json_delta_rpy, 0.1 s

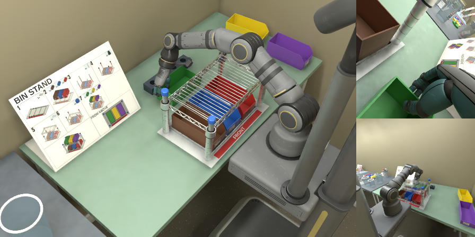R 574 79 64, 1 -16 -99, -2 99 -16, 16, tips 13 25 105, 18 53 105, 4 53 105. Base. Camera -201 884 1146, 44 -51 -74, -75 -66 1

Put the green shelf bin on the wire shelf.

{"arm": {"grip": 0.20}}
